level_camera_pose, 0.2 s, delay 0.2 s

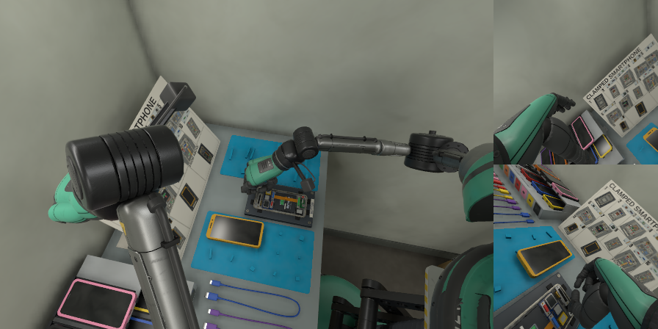R 24 711 370, -7 100 -1, -98 -8 -18, 0, tips 18 37 105, 19 55 107, 6 44 73, -10 40 65, -21 39 58. L -181 363 162, 0 100 0, 94 0 -35, 96, tips 15 12 123, 21 -106 124, 4 -106 125, -13 -107 122, -28 -104 102. Base. Camera 1617, -1 84 55, 100 1 0
R506678342493600499402492482000t500500500i500500500m500500500r500500500l500500500 L455591290500600500594500465096t500500500i500500500m500500500r500500500l500500500 B500500500

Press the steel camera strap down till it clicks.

R506678342495600496411494454000t500500501i500502501m500500501r500500502l500500502
